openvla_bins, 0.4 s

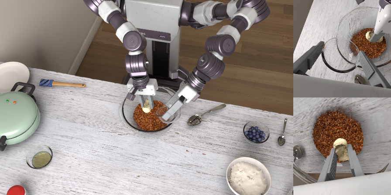R 6 40 1320, 19 74 65, -94 -6 34, 27. L 77 46 1172, -61 68 41, 17 -39 90, 96. Camera 1923, -3 -59 -81

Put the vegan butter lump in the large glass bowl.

128 128 128 127 129 128 112 128 128 128 128 128 128 211
